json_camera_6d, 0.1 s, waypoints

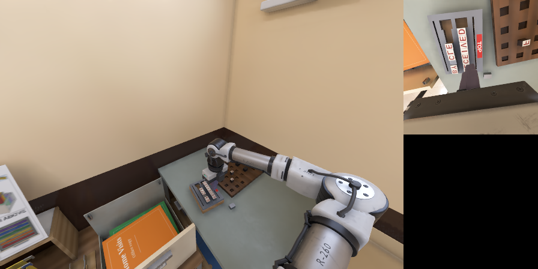R 60 249 644, 0 87 49, 81 -29 51, 0. Base. Camera 1427, 0 -87 -49
{"arm": {"position": [0.060, 0.249, 0.644], "rotation": [-0.585, -0.397, 0.707, 0.811, -0.286, 0.510], "gripper": 0.000}, "base": [0.000, 0.000, 0.000]}

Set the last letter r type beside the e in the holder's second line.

{"arm": {"position": [0.081, 0.252, 0.642], "rotation": [-0.725, -0.429, 0.538, 0.684, -0.361, 0.634], "gripper": 0.031}, "base": [0.000, 0.000, 0.000]}
